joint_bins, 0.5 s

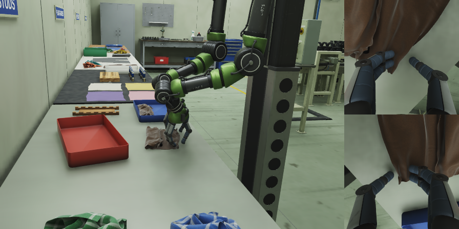R joints -23 -4 77 25 -105 38, 310 -75 837, -1 0 -100, 96 -27 -1, 32, tips 0 -25 146, 12 23 146, -12 23 146. L joints -19 -1 74 22 -108 33, 336 89 838, -2 -1 -100, -97 -25 2, 31, tips 0 25 145, 12 -23 146, -12 -24 147. Torso joints 830. Base. Camera 637 1257 1316, -22 -93 -29, -98 21 4

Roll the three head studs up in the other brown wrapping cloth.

128 128 128 128 127 128 49 128 132 128 128 124 128 128 124 129 129 129 127 128 128 127 51 128 125 128 128 131 128 128 132 128 128 128 128 128
